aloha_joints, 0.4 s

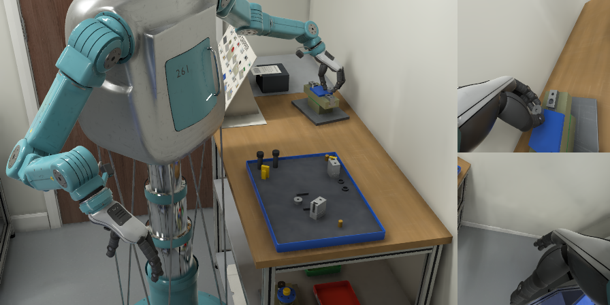R joints -22 29 46 124 53 -83 -15, 286 -482 1093, 0 0 -100, 100 0 0, 96, tips 15 -12 123, 21 106 124, 4 106 125. L joints -16 55 33 39 95 -52 -68, 211 741 958, 0 0 -100, -98 -20 0, 17, tips 16 -31 124, 24 -63 125, 6 -63 125. Torso joints 514. Base. Camera 910 -1150 1888, -44 73 -52, 86 51 -1
[-0.276, 0.955, 0.584, 0.681, 1.651, -0.908, -1.180, 0.17, 0.016, -0.031, 0.124, 0.024, -0.063, 0.125, 0.006, -0.063, 0.125, -0.389, 0.504, 0.801, 2.157, 0.922, -1.447, -0.261, 1.00, 0.015, -0.012, 0.123, 0.021, 0.106, 0.124, 0.004, 0.106, 0.125, 0.514, 0.000, 0.000, 0.000]

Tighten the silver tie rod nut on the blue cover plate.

[-0.217, 0.970, 0.567, 0.608, 1.663, -0.960, -1.282, 0.01, 0.017, -0.059, 0.113, 0.022, -0.050, 0.121, 0.006, -0.050, 0.119, -0.388, 0.505, 0.800, 2.156, 0.922, -1.447, -0.261, 1.00, 0.015, -0.012, 0.123, 0.021, 0.106, 0.124, 0.004, 0.106, 0.125, 0.514, 0.000, 0.000, 0.000]
